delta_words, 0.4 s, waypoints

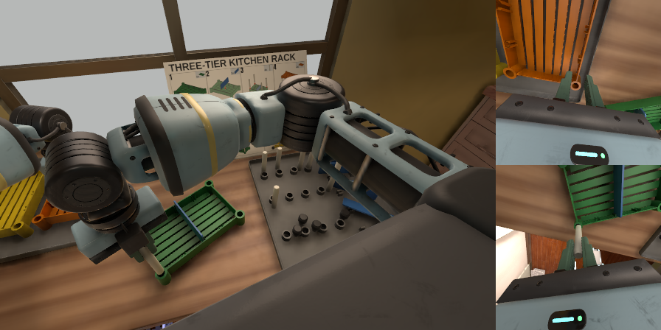R -185 398 176, 0 100 0, 75 0 66, 14. L -405 471 372, 0 100 0, 97 0 24, 24. Base. Camera 545, 0 71 70, 100 0 0

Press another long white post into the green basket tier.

R down 26 near 1 tipaway 0 close 14 L right 0 B500500500
